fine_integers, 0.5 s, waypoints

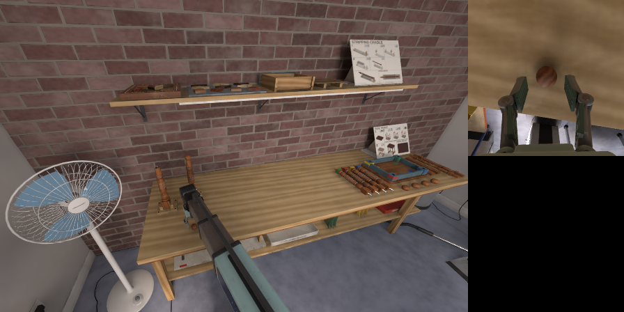R 742 197 48, 1 0 -100, 27 -96 0, 53. Base. Camera 42 147 872, 83 -22 -51, -26 -97 0
74179,19703,4783,-31101,-4311,-158,5329,0,0,0

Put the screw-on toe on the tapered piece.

74051,19606,1860,-31129,-4343,-27,5329,-12,-1,1
